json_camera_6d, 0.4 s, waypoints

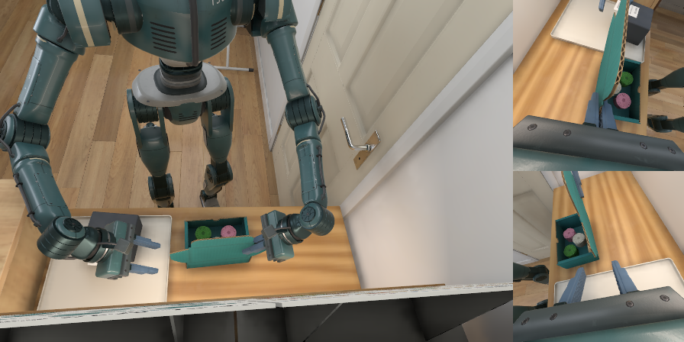R -245 206 713, 56 39 73, 7 85 -52, 48. L -23 198 769, -75 44 50, -14 -84 52, 2. Base. Camera 875, 16 -54 -83
{"right": {"position": [-0.245, 0.206, 0.713], "rotation": [0.826, -0.342, -0.448, 0.074, 0.854, -0.515], "gripper": 0.048}, "left": {"position": [-0.023, 0.198, 0.769], "rotation": [-0.650, -0.317, -0.691, -0.144, -0.841, 0.522], "gripper": 0.002}, "base": [0.000, 0.000, 0.000]}

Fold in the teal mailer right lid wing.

{"right": {"position": [-0.208, 0.241, 0.712], "rotation": [0.805, -0.401, -0.436, 0.140, 0.844, -0.517], "gripper": 0.048}, "left": {"position": [-0.023, 0.198, 0.769], "rotation": [-0.650, -0.317, -0.691, -0.144, -0.841, 0.522], "gripper": 0.000}, "base": [0.000, 0.000, 0.000]}
